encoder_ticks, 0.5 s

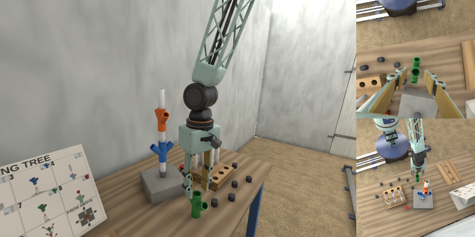R joints -4 58 103 0 19 22, 797 59 127, 0 0 -100, 31 95 0, 60. Torso joints 157. Camera 511 494 534, 63 -73 -27, -75 -66 1
1998,2703,3223,2048,2267,2302,60,157

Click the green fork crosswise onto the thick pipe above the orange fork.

1998,2733,3215,2048,2243,2303,61,157
